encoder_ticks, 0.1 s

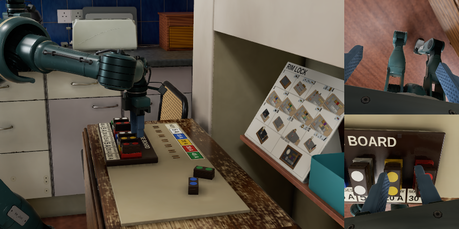R joints 42 84 -53 121 80 -82 62, 342 -377 844, 0 0 -100, -44 -90 0, 39. L joints 121 50 -89 126 -59 98 -102, 311 167 1076, 0 0 -100, 0 -100 0, 110. Torso joints 345. Base. Camera -701 -1288 1294, 77 57 -27, 60 -80 1
2525,3008,1441,3427,2963,1110,2756,39,3426,2616,1037,3479,1378,3162,891,110,345,0,0,2048

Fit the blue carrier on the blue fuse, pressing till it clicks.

2495,3103,1430,3401,3008,1181,2546,39,3426,2616,1037,3479,1377,3162,891,110,345,0,0,2048
